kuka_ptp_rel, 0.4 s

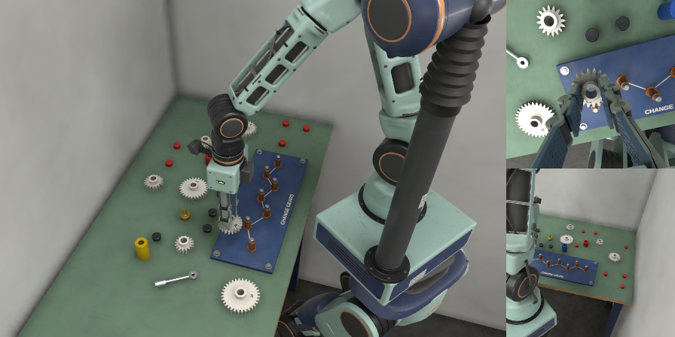R joints -18 16 42 128 -16 41 33, 234 299 105, 0 0 -100, 61 -79 0, 24. Torso joints 363. Camera -399 715 992, 57 -43 -70, -59 -81 2

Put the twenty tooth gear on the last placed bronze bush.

PTP_REL {A1 -0.63, A2 -4.16, A3 1.68, A4 7.92, A5 2.52, A6 -4.88, A7 1.56}
GRIP(0.0)
